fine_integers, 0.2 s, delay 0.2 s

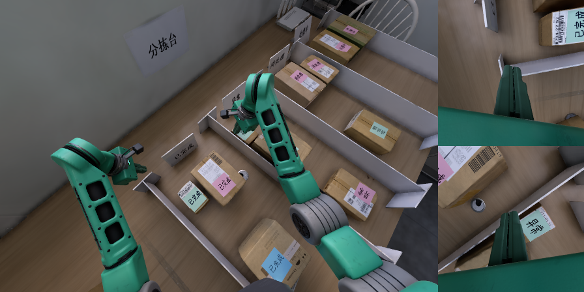R 491 -207 229, 0 23 -97, 100 0 0, 0. L 490 180 230, 0 -23 -97, -100 0 0, 0. Base. Camera 251 -23 829, 33 -15 -93, -41 -91 0
49093,-20704,22925,-20943,-20979,-2398,0,49019,18003,22959,20994,-20975,2488,0,0,0,0

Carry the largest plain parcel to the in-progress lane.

48977,-20743,22908,-20952,-20976,-2435,6,48905,17965,22891,20998,-20980,2447,0,-8664,8906,2345
